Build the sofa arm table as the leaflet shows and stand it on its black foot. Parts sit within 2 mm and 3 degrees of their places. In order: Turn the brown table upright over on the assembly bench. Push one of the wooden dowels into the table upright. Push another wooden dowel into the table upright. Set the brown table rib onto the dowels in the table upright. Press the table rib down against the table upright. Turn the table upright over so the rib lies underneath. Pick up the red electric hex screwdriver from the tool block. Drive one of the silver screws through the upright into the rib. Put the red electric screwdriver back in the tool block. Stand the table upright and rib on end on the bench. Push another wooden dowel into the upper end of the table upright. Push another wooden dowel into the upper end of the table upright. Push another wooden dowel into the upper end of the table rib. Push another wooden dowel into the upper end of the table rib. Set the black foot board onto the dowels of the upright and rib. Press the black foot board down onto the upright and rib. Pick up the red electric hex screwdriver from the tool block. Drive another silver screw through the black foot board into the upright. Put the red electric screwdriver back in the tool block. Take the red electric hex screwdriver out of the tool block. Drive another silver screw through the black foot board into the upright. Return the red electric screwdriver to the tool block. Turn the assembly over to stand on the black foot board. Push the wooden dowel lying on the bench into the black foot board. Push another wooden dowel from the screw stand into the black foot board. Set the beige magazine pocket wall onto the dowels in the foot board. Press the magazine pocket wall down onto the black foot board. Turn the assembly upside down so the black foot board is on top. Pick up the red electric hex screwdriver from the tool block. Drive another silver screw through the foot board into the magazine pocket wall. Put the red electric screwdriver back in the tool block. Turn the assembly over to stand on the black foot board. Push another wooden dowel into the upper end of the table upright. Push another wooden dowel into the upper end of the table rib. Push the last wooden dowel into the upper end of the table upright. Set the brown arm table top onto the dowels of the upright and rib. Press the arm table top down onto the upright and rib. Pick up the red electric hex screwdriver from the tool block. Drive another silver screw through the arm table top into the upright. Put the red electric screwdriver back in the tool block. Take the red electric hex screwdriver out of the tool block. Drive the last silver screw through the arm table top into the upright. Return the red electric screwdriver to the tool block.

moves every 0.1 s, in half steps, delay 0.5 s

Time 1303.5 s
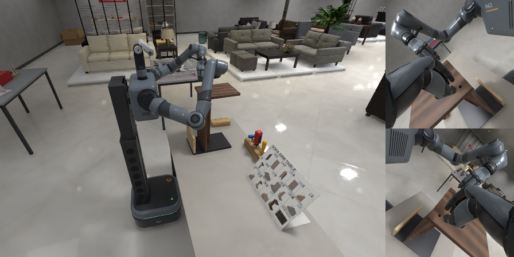C533 R522625569495599511459488591011t517533623i525560625m506560624r486561621e503636483 L510624614501599488492512599011t517467624i525440625m506440625r486440620e446624683

R497500508 B500500560
R497500507 B500500567
B500500569
R498500499 L498500499500498500500 B500500568
R499500497 L499500497 B500500564
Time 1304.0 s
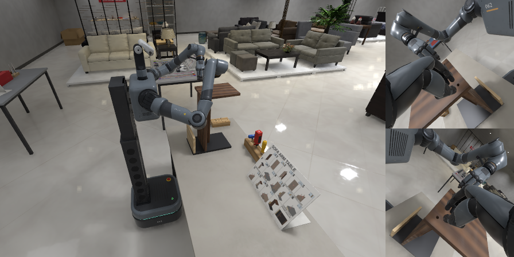C533 R521625573495599511455488589011t517533623i525560625m506560624r486561621e507636488 L508624618501599488488512599011t517467624i525440625m506440625r486440621e441624685

B500500556
B500500543
L501500498 B500500528
R502500494 L504500495 B500500513
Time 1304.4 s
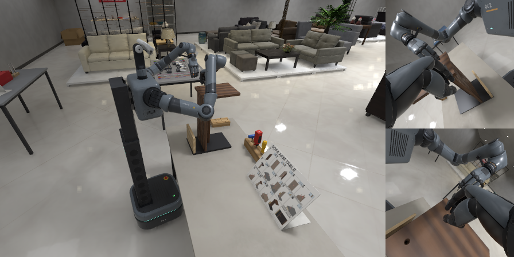C533 R515625600492599509436488576011t517533623i525560625m506560624r486561621e521636516 L492624641504599488466512593011t517467624i525440625m506440625r486440620e409624690

R504500493 L505500494500502500500
hold
hold
hold
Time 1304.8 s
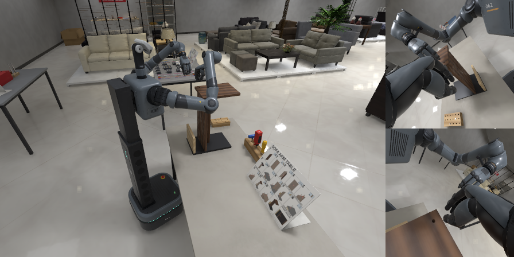C533 R507625617491599508425488565011t517533623i525560625m506560624r486561621e526636533 L478624654506599489452512587011t517467624i525440625m506440625r486440620e390624690

hold
hold
hold
hold
